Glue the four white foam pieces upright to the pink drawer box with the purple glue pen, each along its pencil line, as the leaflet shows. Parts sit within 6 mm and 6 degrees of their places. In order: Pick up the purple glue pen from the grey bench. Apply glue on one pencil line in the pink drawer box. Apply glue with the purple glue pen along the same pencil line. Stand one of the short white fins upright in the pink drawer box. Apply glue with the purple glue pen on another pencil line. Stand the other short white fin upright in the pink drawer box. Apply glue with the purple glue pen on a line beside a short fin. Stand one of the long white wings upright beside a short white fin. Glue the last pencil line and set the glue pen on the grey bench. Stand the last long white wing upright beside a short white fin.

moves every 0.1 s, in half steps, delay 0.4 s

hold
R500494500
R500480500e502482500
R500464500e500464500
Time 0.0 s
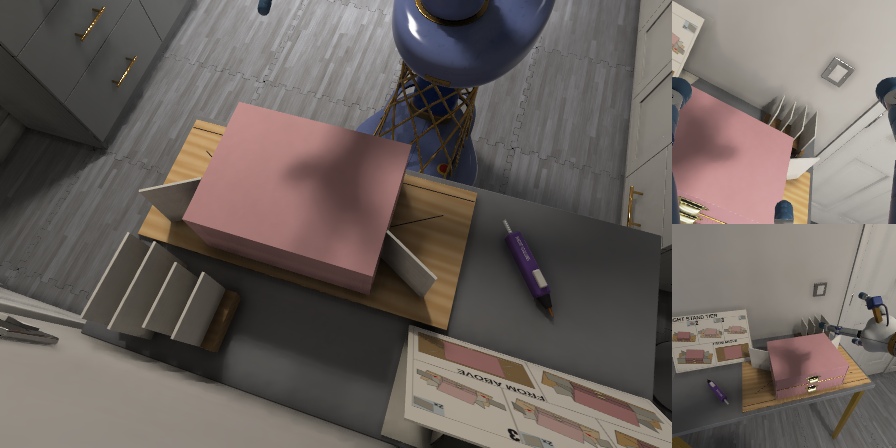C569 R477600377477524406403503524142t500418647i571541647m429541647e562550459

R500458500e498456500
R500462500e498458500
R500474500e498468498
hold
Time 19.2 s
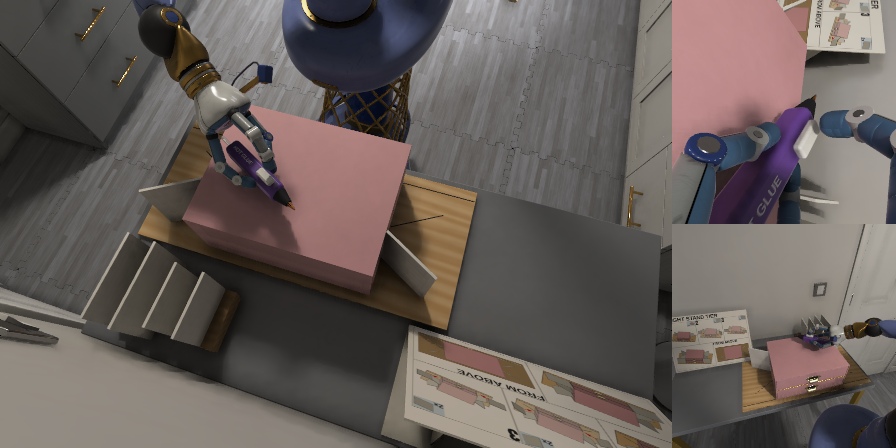C569 R467654332556545431455446429036t500488647i532519640m478519647e414604452

hold
R500500500
Rt500509496i506503500m510490496
Rt500503499i502501500m503496499
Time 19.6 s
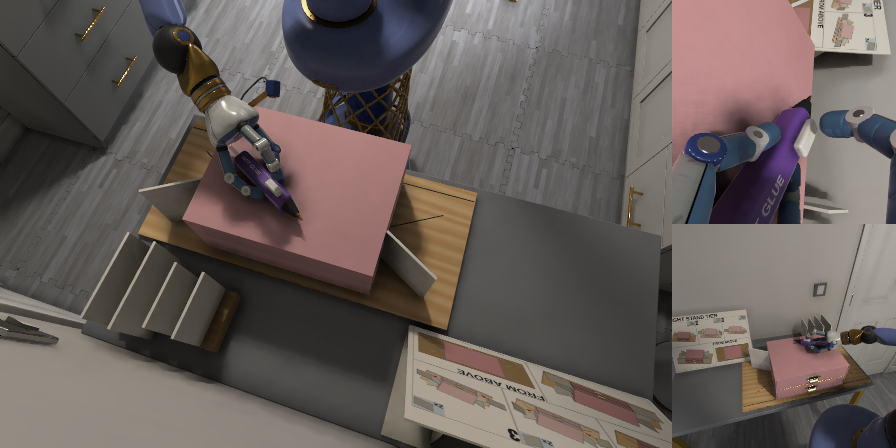C569 R468658332556544430455445430036t500488647i532519640m478519647e413608451

R500496500t500499500i499500500m499500500
Rt500499500i498499500m499500500
R500494502t500498499i500500501m499501499
R495480505t500498499i502501500m499501499
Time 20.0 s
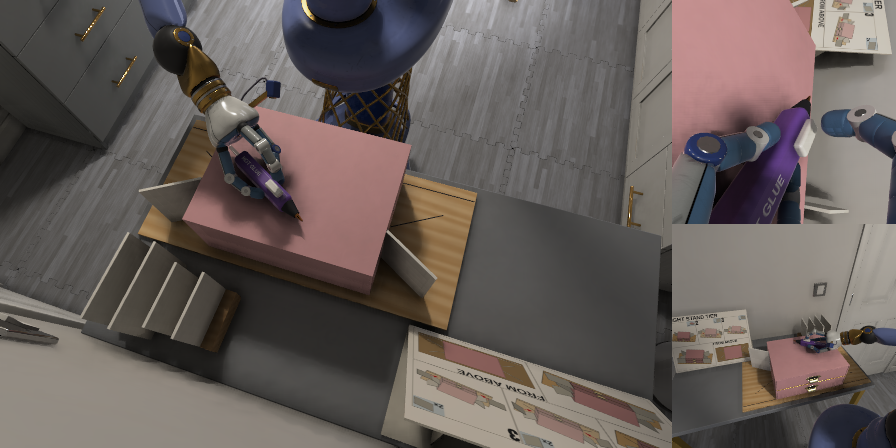C569 R468658332556544430455445430039t500488647i535521640m477519647e413608451

R490464510t500493500i505503502m496502500
R487450514502500498500t500486500i508504504m494500500
R482444511506504499500t500484500i506503504m496498500
R473456491517514495500i503501504m499496500
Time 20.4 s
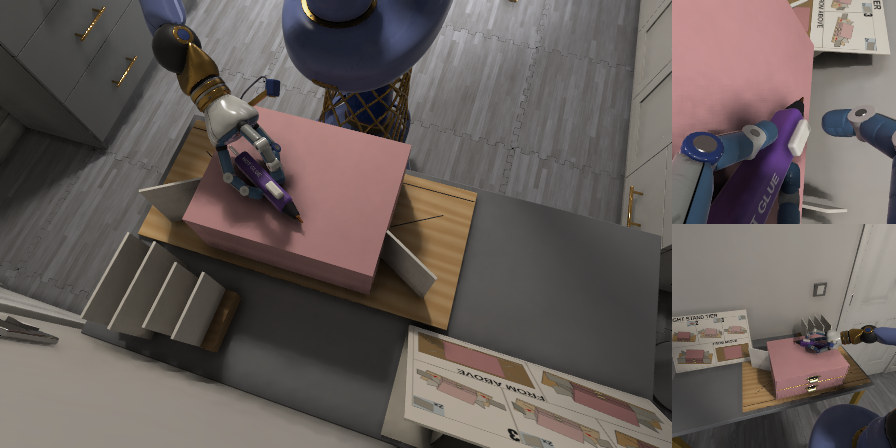C569 R467656332556544430455445430042t500485646i534520641m475521647e413607452

R463472467530524491500i500499502
R457488447543534489500i498499501
R453498436547542488500i497498501m501499500e551394412
R450502430547550488500i496498501e561404401
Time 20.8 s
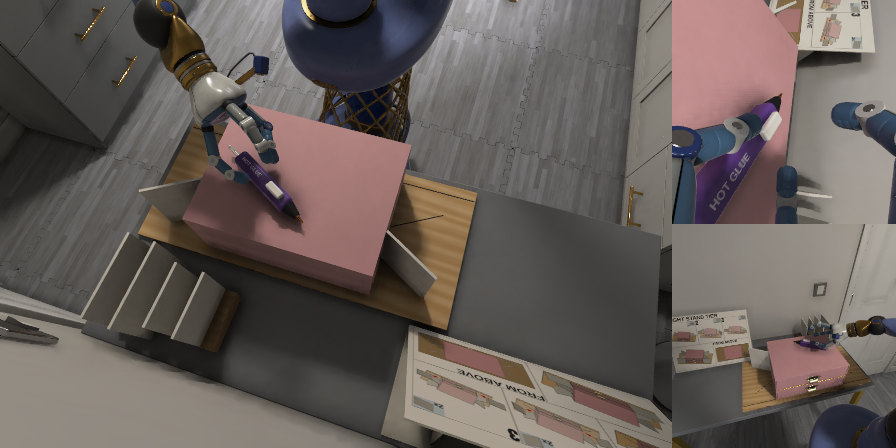C569 R463646333553548430450451429061t500469646i542524645m470519647e416597455

R448506428547554490500i496498500e572416393
R448508430544556494500i496498500
R448510430540558495500i496498500
R446512429535562496500i496497500
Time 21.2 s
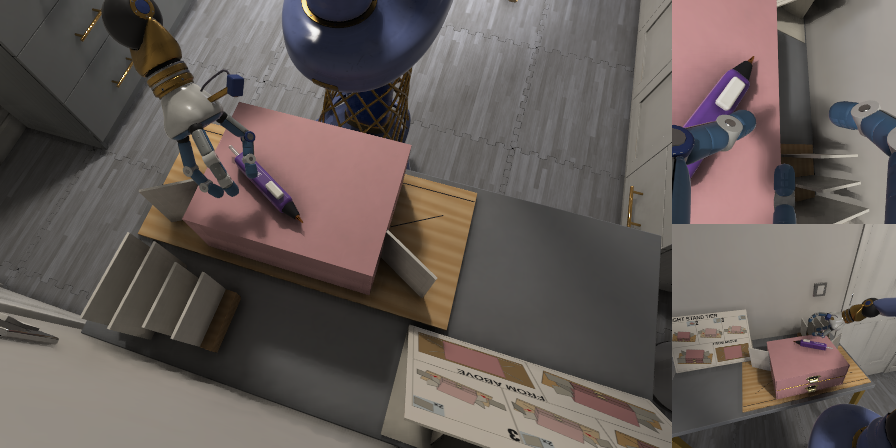C569 R452645321539566436426480435058t500467646i539522647m471517647e426576437

R446516427533564498500i496497500
R448520430530564501500i496497500
R451524434526562505500i495498500
R459526444519556506500
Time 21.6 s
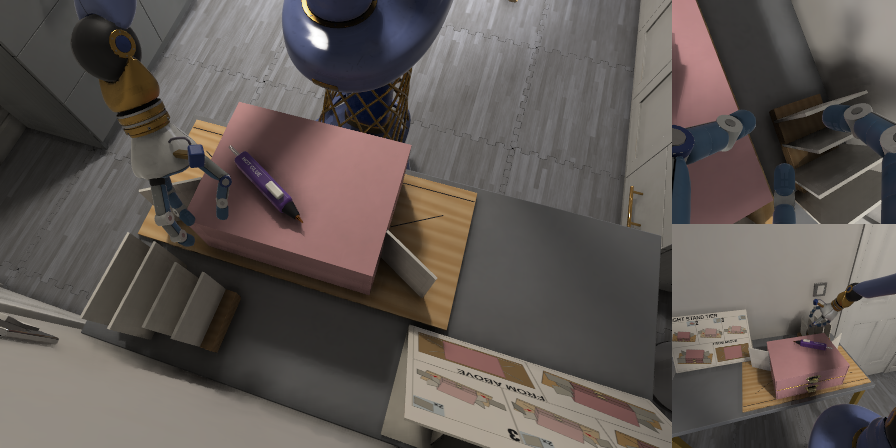C569 R440648306519582446405501468055t500467646i534520647m471517647e442566413

R468526453515548507500i498499500
R475524467511534506500
R484520479507524505500
R492512490e505516483
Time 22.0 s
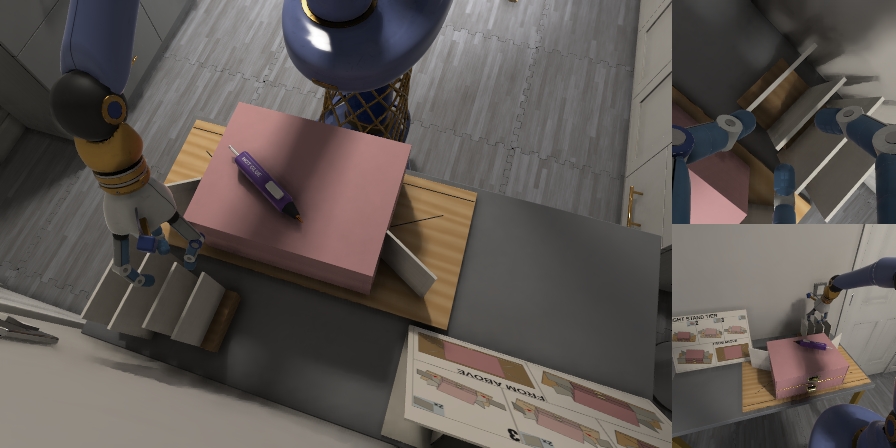C569 R430652292499591459401504513051t500467646i529517647m471517647e454571392

R498506498502504502500
hold
hold
R498516500500502500500t500502500i498499500m503498500
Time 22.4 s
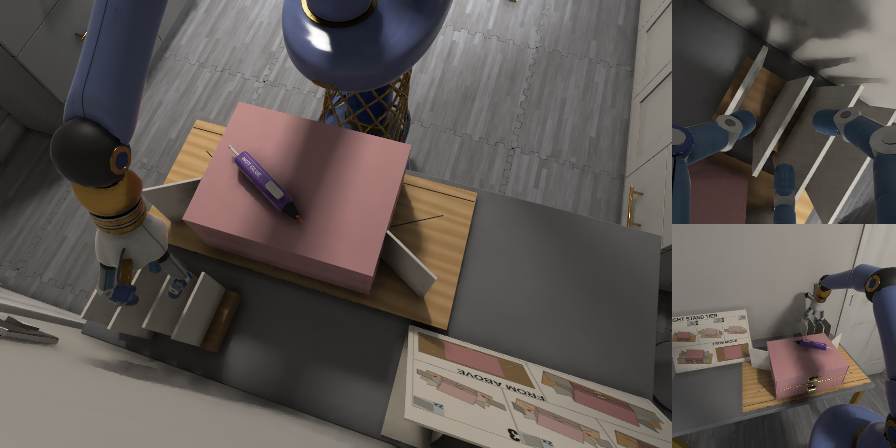C569 R426656287489593466405500531050t500467646i529517647m471517647e457578383

R494530499500504500500t500505500i496498500m505497500
R494534499i496498500
R496532499500502500500t500505500i496498500m505497500
R498526502t500505500i496497500m505497500
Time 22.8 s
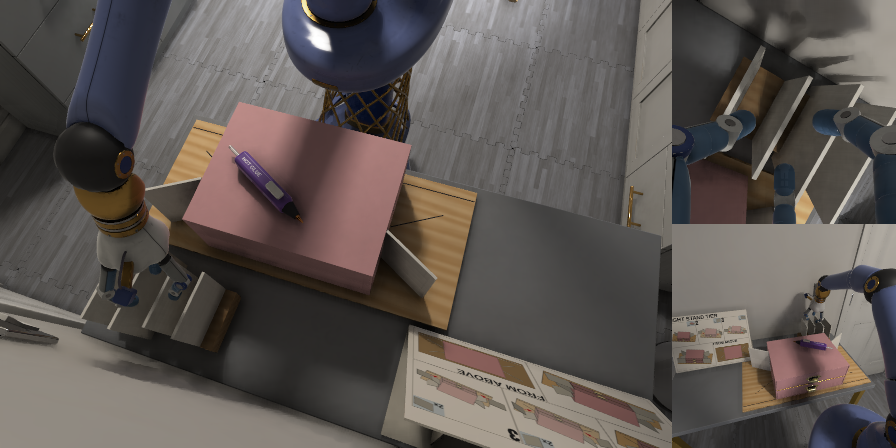C569 R426657287489593466405500532049t500467646i529516647m472517647e457578383

R500524502t500505500i496497500m505497500
R500522500t500505500i496497500m505497500
R502520500t500505500i496498500m505497500
R502512500t500505500i496498500m505497500
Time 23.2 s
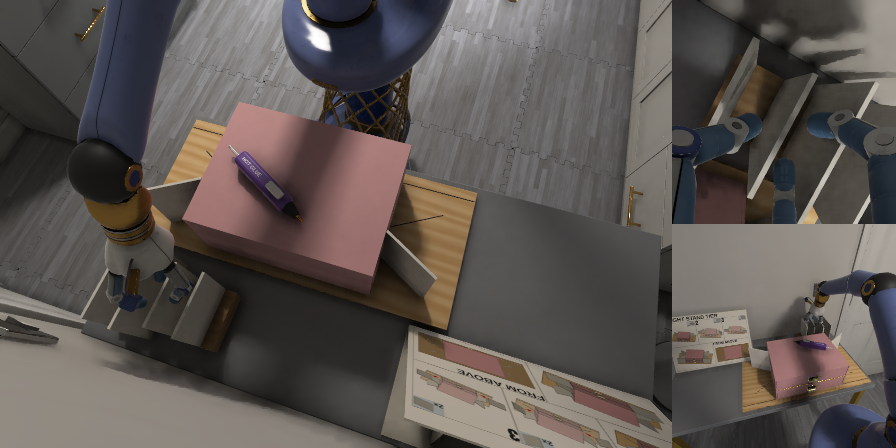C569 R425664287488594467406500534037t500474646i524514647m478513647e457581381

Rt500505500i496498500m505497500
Rt500505500i496498500m505497500
Rt500505500i496498500m505497499
Rt500505500i496498500m505497499
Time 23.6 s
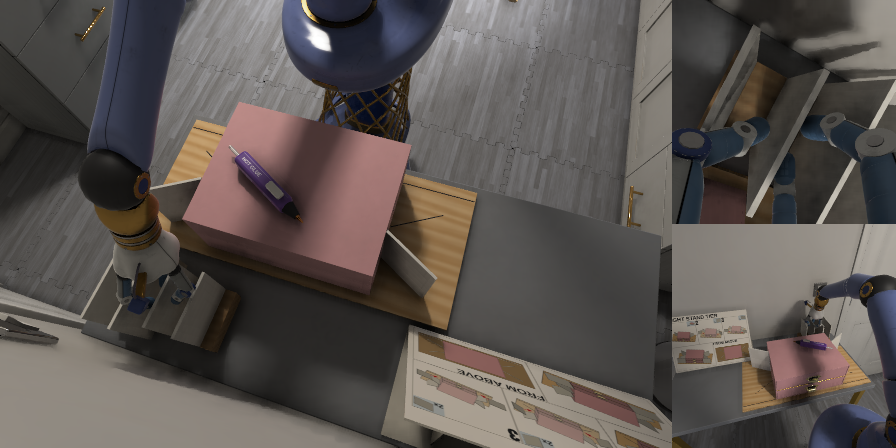C569 R425668287488594467406500534024t500480646i519511647m484510647e456582380

Rt500505500i496497500m505497500
Rt500505500i495497500m504497500
Rt500499500i495497500m499500500
Ri495497499
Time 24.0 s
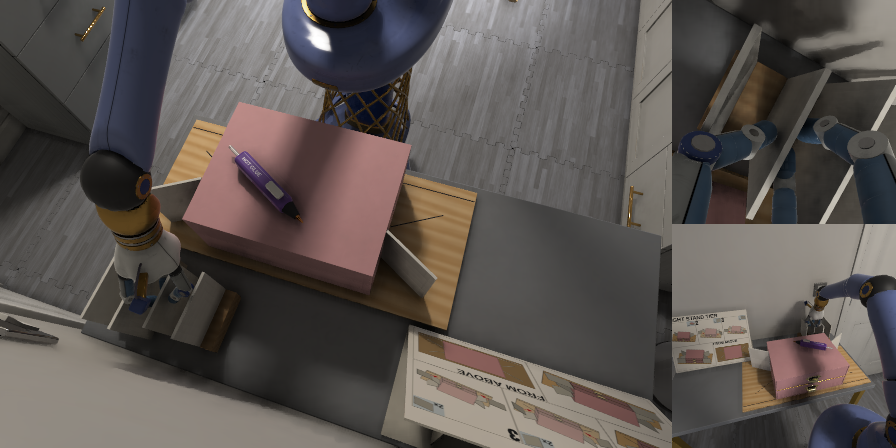C569 R425668287488594467406500534012t500487646i515508647m489507647e456582380

Ri495497499
Rt500502499i499499499m501499499
Rt500511495i490494494m512493493
Rt500519490i481488486m522487485
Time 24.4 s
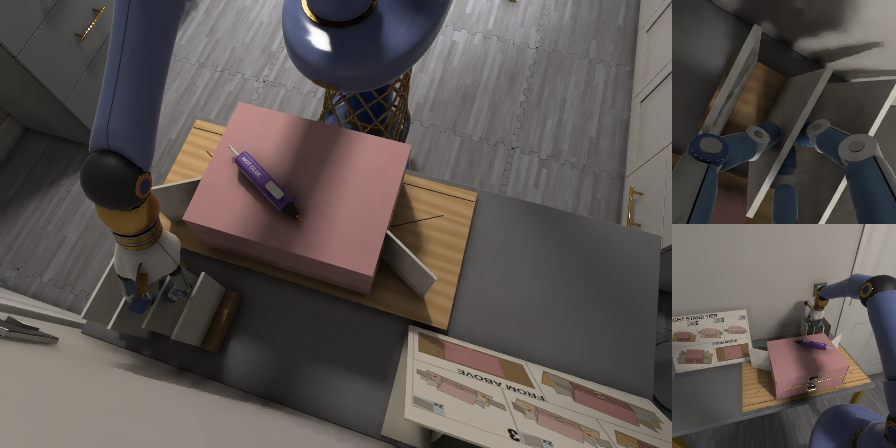C569 R425668287488594467406500534008t500487647i510506647m490506647e456582380

Rt500524485i475484478m526484479
R500496500t500522486i476484480m523485481
R500476500
R500454500m523485480
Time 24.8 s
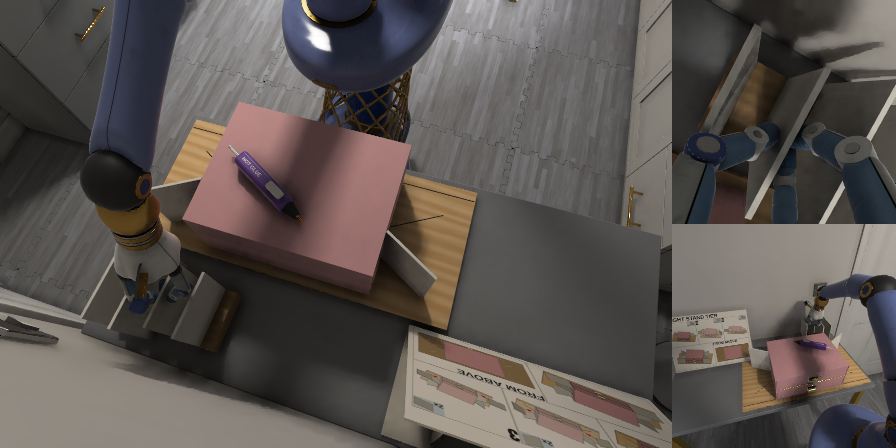C569 R425668287488594467406500534001t500489646i506505645m494505645e456582380

R501436504500498500500
R503422509500494500500
R507402519500484500500i476485479
R510386536500474500500e493448552
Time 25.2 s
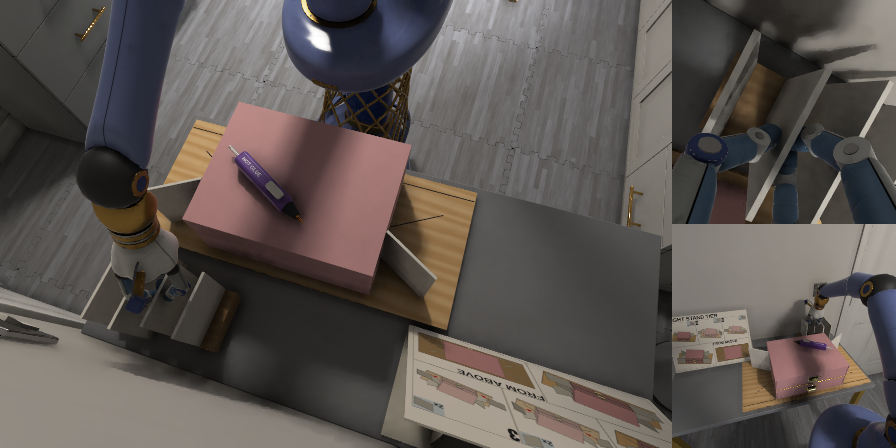C569 R425663287488593466406500534000t500490646i506504645m495504644e457580381

R508384556500468498500
R501392575500464498500
R493418596501460496500
R485446615503460496500
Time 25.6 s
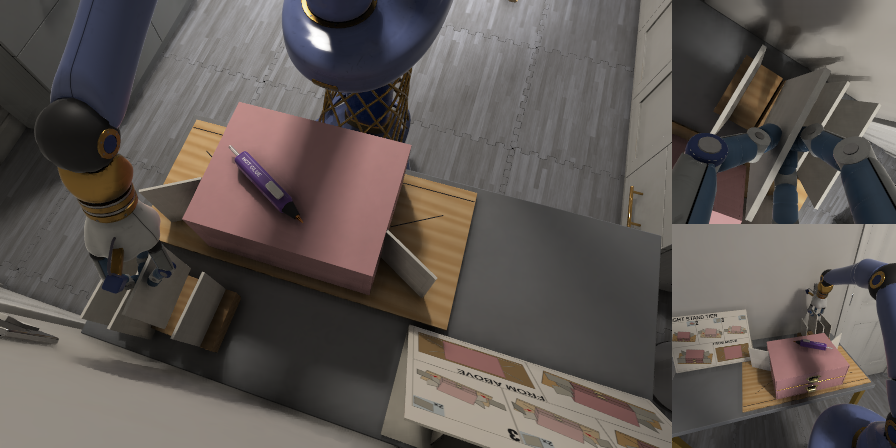C569 R427643291492593465403500523000t500490646i506504645m495505644e457571389

R481474627503464496500i476485480
R482490633503466496500
R480498635503466496500
R480502635503466496500e508474581
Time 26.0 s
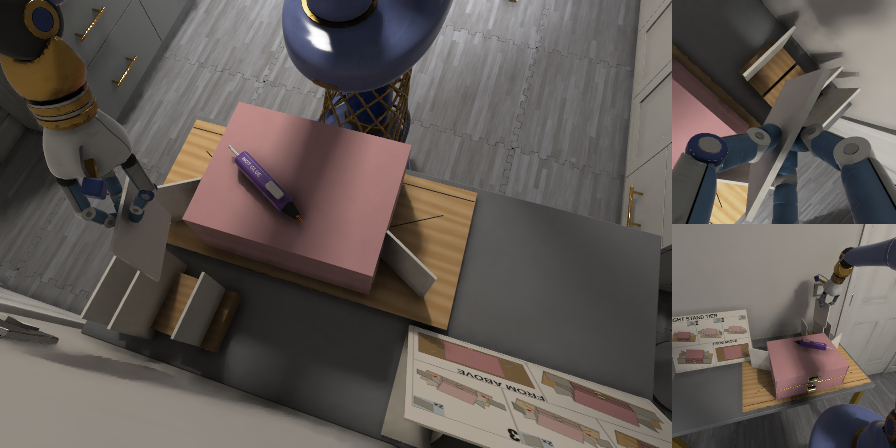C569 R425624314503593464400500492000t500490646i506504645m495505644e456558408

R483518629503464496500
R485536617503464496500
R491568594503464496500
R497598573502464498500
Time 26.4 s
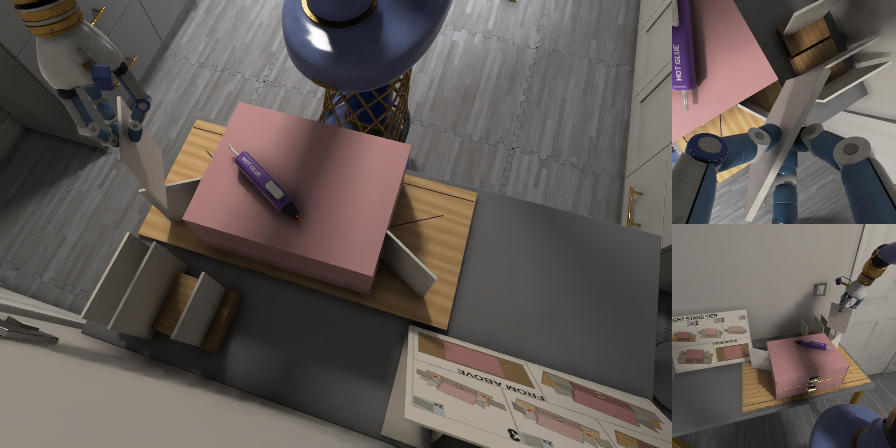C569 R422624339512593466404501471000t500490646i506504645m495505644e458550427

R501616553502468498500
R506620536502472498500e438536505
R511604518502480498500e443538500
R515584507502486500500
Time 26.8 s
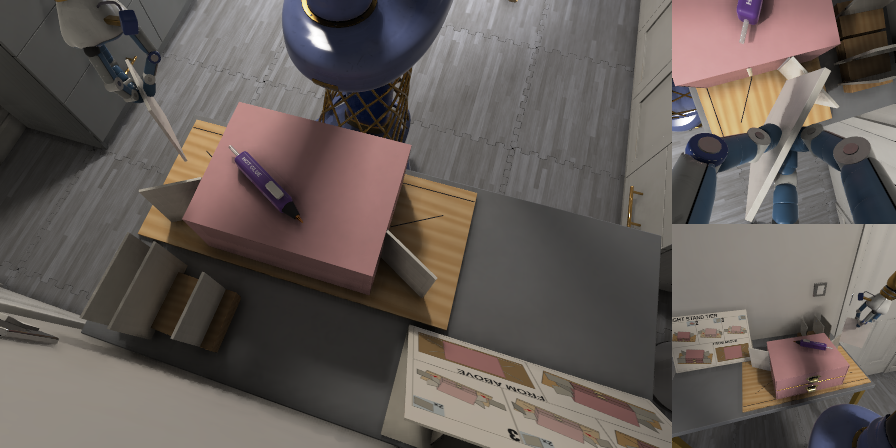C569 R420641362522593471417502444000t500490646i506504645m495505644e456550436

R516560501
R514540499
R508520499500500500500
hold
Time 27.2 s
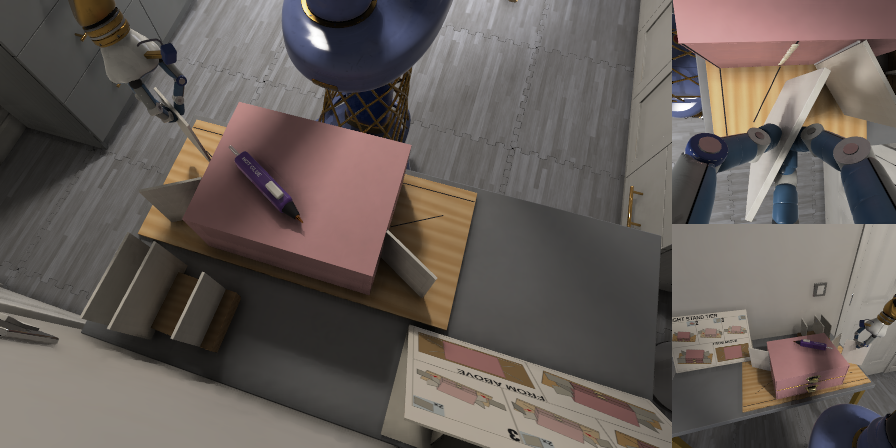C569 R422660365527593475425504433000t500490646i506504645m495505644e444557436

hold
hold
hold
hold
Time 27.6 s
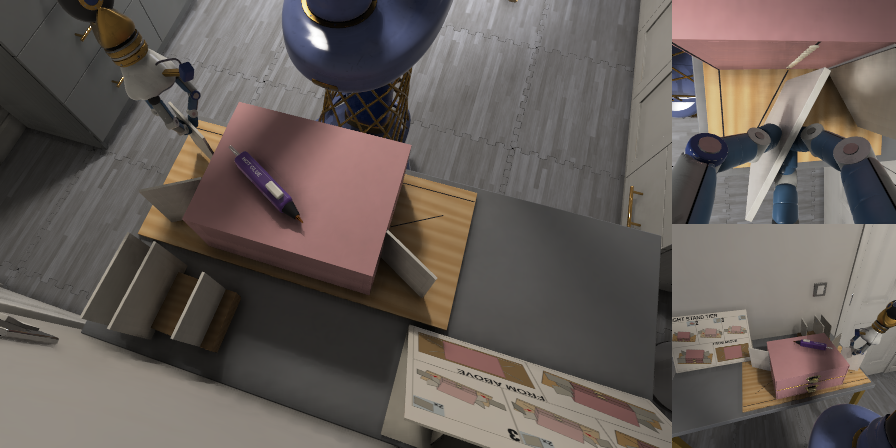C569 R424666365527593476426504433000t500490646i506504645m495505644e442559435

R509508494500498502500
R518518489500496502500
R520518489500496502500
R519512493
R517506495
R515502497
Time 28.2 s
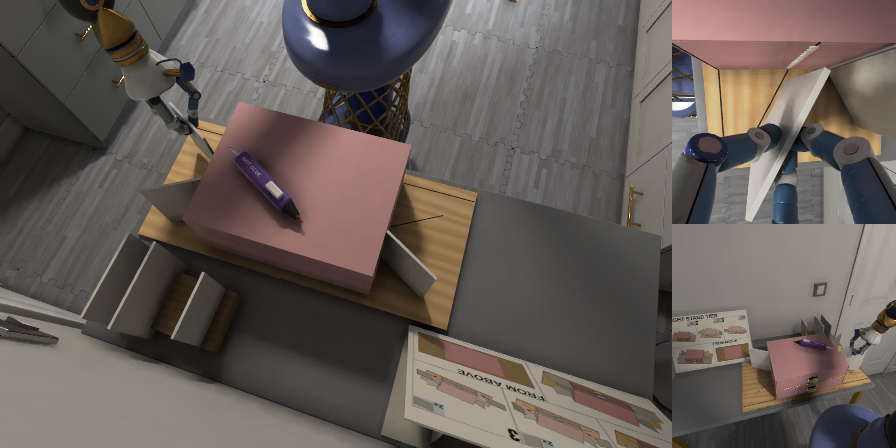C569 R426668364526593476427503432000t500490646i506504645m495505644e442559434

R509502497
hold
hold
hold
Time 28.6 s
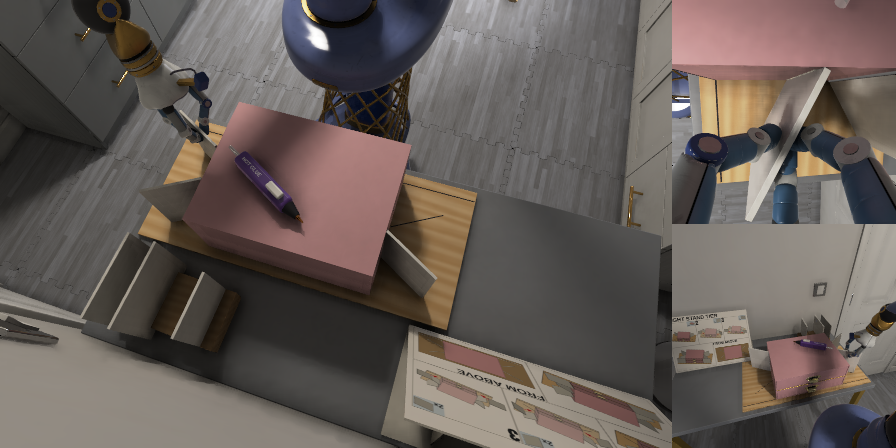C569 R429670363526594476428502431000t500490646i505505645m495505644e443559433

hold
R505500497
R507500497
hold
hold
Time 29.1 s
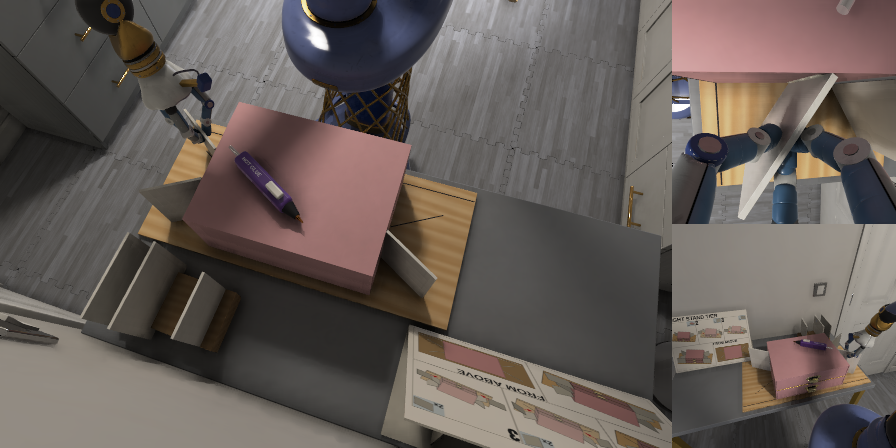C569 R429670363526594476427502431000t500490646i505505645m495504644e443559433

hold
hold
hold
R500498498
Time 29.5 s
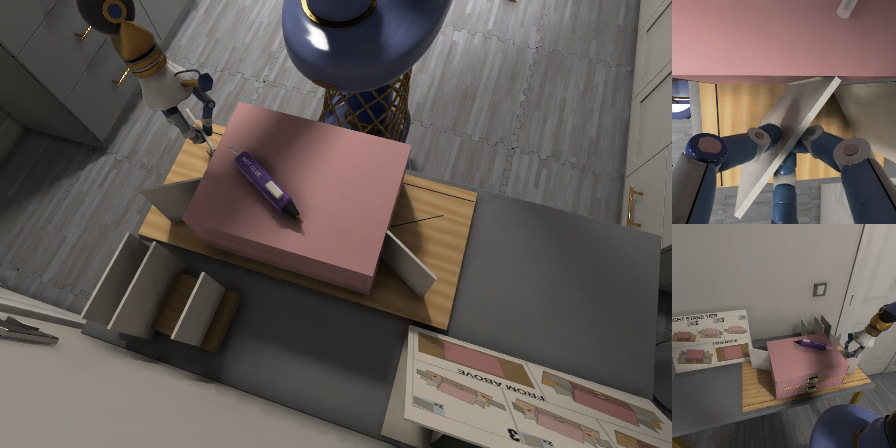C569 R430670363526594476427502431000t500490646i505505645m495504644e443559433

R496498499
hold
hold
R500500500
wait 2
R498500502
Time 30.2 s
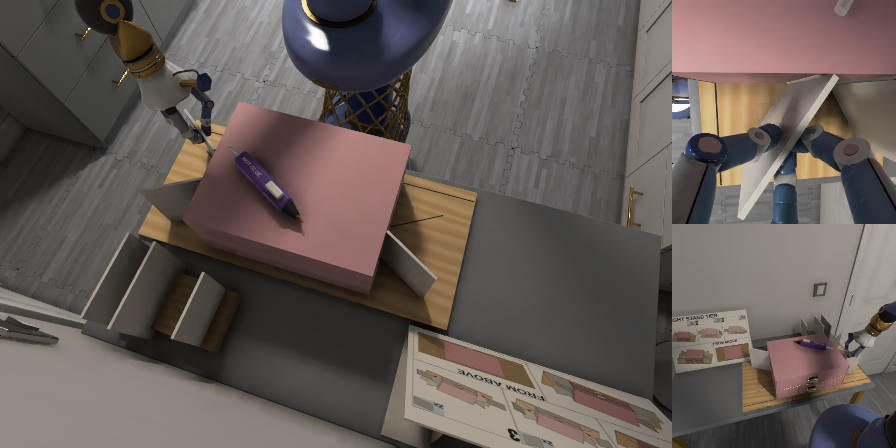C569 R429670362526594476428502431000t500490646i505505645m495504644e443559433

hold
hold
hold
hold
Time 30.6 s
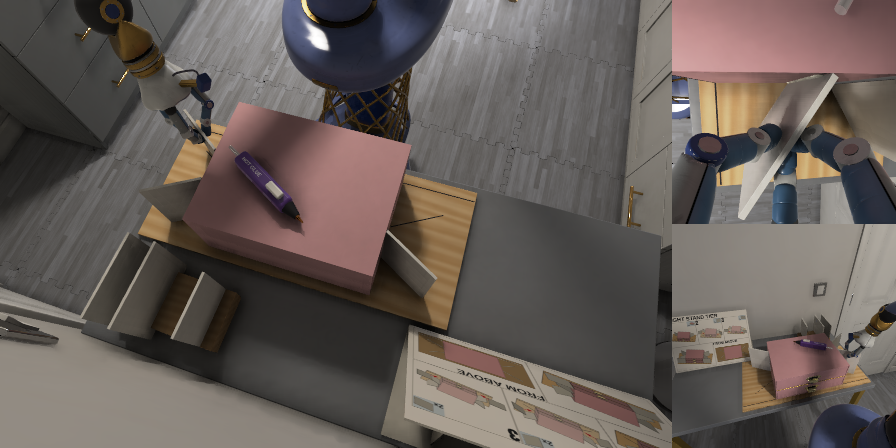C569 R429670362526594476428502431000t500490646i505505645m495504644e443559433

R500500500498492502500
R502502498498484502500
R504502499500488500500
hold
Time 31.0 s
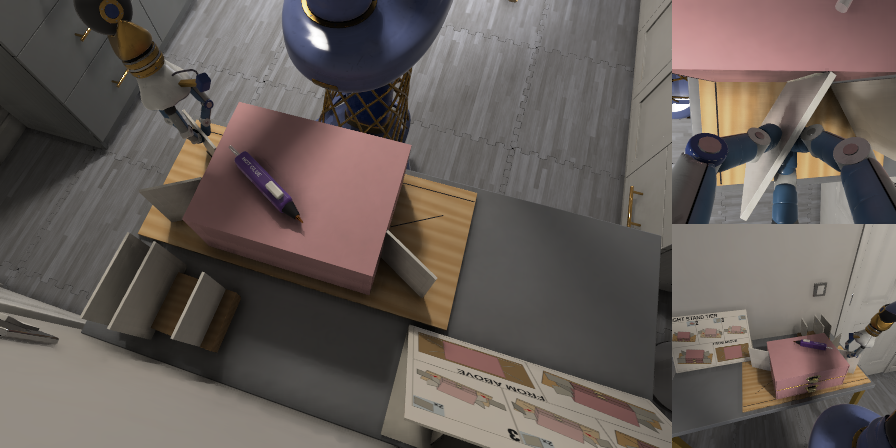C569 R429670363526594476428502431000t500490646i505505645m495504644e443559433

R502500498500498500500
hold
hold
R504500499500496500500
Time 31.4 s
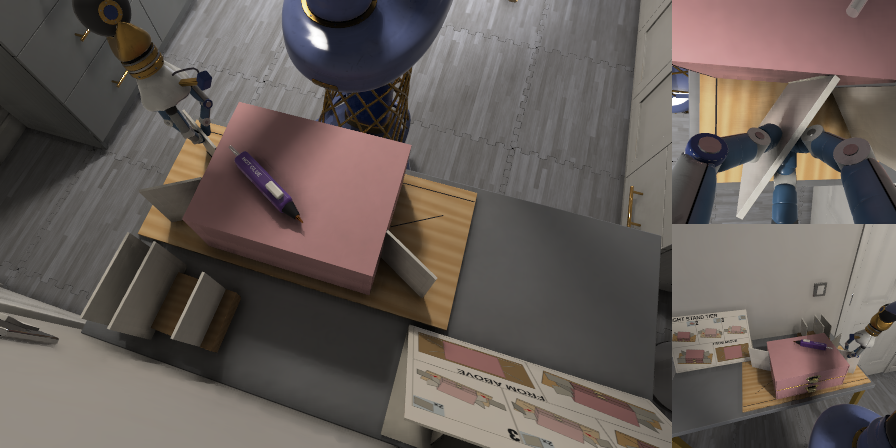C569 R429670363527594477433501426000t500490646i505505645m495504644e442560433

R507500497500492500500
hold
hold
hold
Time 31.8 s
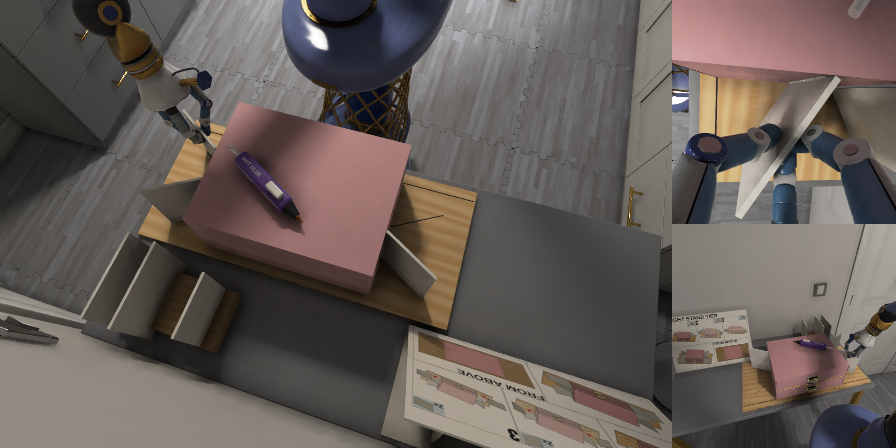C569 R429670363527594477434501425000t500490646i505505645m495504644e442560433

hold
hold
hold
hold
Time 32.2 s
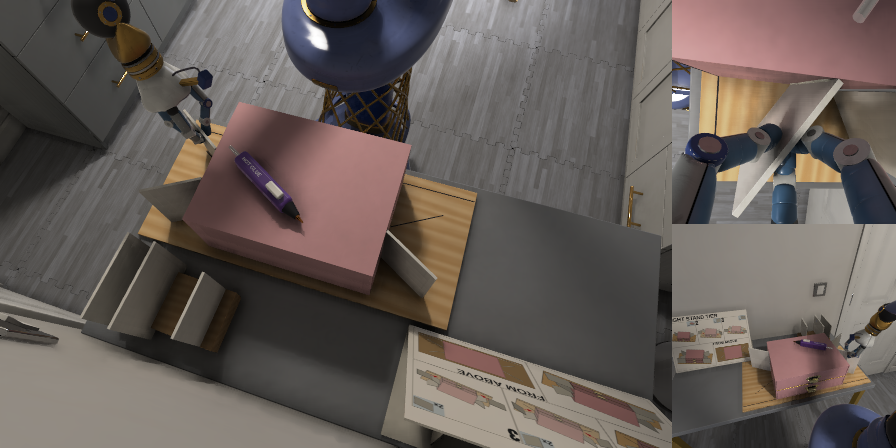C569 R430670363527594478436501424000t500490646i504506645m494504645e441560432

hold
hold
hold
hold
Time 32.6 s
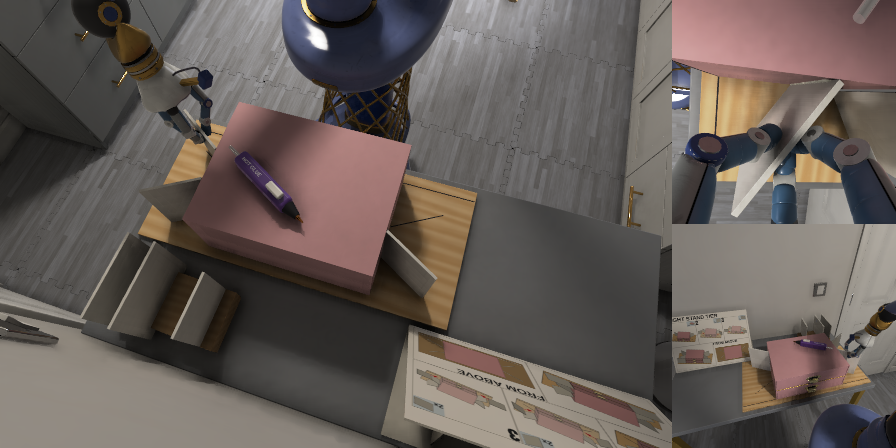C569 R430670363527594478436501424000t500490646i504506645m494504645e441560432

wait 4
R503500496500498500500
R503502496500496500500
R503502496
R503500496500496498500
hold
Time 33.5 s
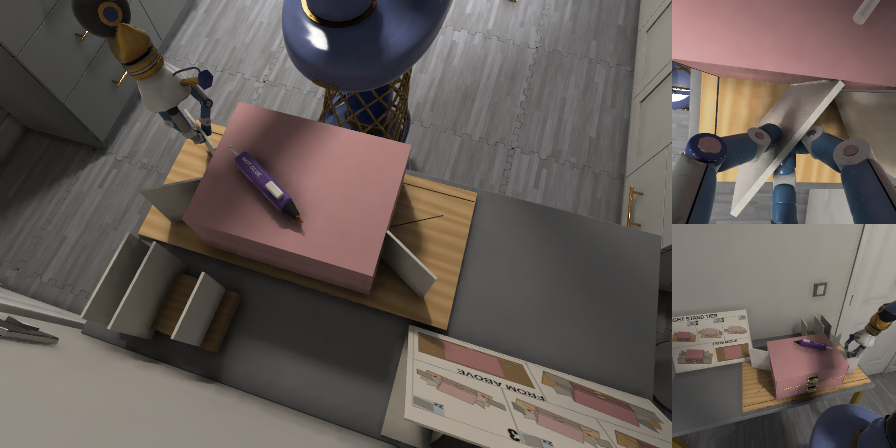C569 R430670363527594478436501423000t500490646i504506645m494504645e441560432

R502502498500498500500
hold
hold
hold
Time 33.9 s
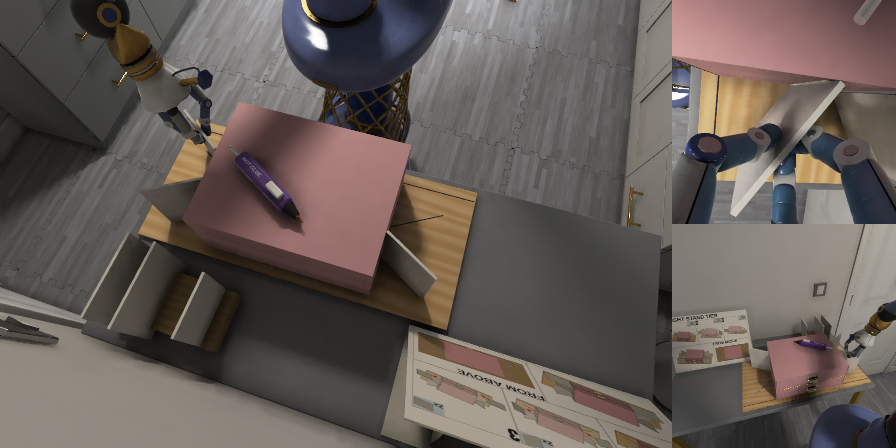C569 R429670362528594479438501422000t500490646i504506645m494504645e441561432

hold
hold
hold
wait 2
R504500499
